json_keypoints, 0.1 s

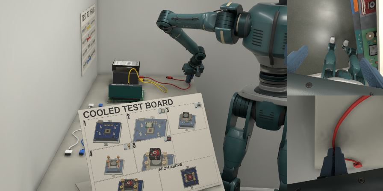R -266 -515 23, -32 -38 -87, 78 -63 -1, 3. L 350 155 353, 0 0 -100, 0 -100 0, 110. Base. Camera 1779 314 678, -83 -45 -33, -49 87 3
{"right": {"points": [-227.1, -469.0, 126.9, -274.6, -507.4, 23.0, -256.6, -521.8, 22.6]}, "left": {"points": [349.5, 154.9, 473.2, 349.8, 89.8, 353.2, 349.6, 219.8, 353.1]}, "base": [0.0, 0.0, 0.000]}

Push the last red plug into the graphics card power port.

{"right": {"points": [-222.7, -458.4, 123.6, -267.1, -498.8, 19.2, -251.2, -510.8, 19.0]}, "left": {"points": [349.4, 155.0, 473.2, 349.7, 89.9, 353.2, 349.5, 219.9, 353.1]}}
